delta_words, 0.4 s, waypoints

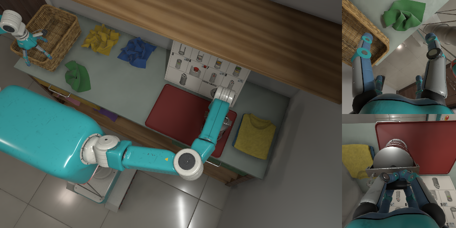R 197 1094 392, 1 100 0, -32 0 95, 0, tips 0 -4 123, 6 0 123, 0 4 122, -5 0 124. L -652 1055 705, 0 100 -1, 92 0 -40, 126, tips 0 73 123, 73 0 123, 0 -73 123, -73 0 123. Base. Camera 1330, 0 94 34, 100 0 0

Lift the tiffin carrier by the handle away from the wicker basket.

R down 5 away 1 tipaway 0t500534466i457500445m500459448r543500444 L right 0 tipaway 0 B500500500
